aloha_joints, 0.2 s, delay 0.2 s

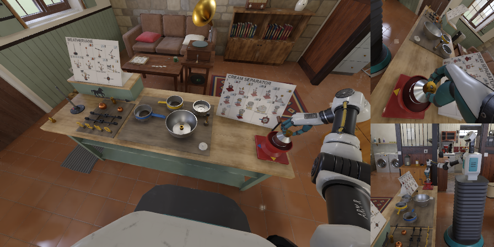R joints 51 36 49 60 -104 -86, 518 -458 192, -1 0 -100, 31 95 -1, 24, tips 14 28 124, 24 67 125, 6 67 125, -10 40 64, -21 39 58. Torso joints 396. Base. Camera 74 7 731, 61 11 -79, 17 -99 -1
[0.895, 0.631, 0.851, 1.054, -1.823, -1.496, 0.25, 0.014, 0.028, 0.124, 0.024, 0.067, 0.125, 0.006, 0.067, 0.125, -0.010, 0.040, 0.064, -0.021, 0.039, 0.058, 0.396, 0.000, 0.000, 0.000]

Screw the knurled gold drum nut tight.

[0.511, 0.764, 1.376, 1.154, -1.457, -0.750, 0.09, 0.020, 0.065, 0.107, 0.021, 0.048, 0.118, 0.005, 0.047, 0.117, -0.010, 0.040, 0.059, -0.020, 0.040, 0.055, 0.396, 0.000, 0.000, 0.000]
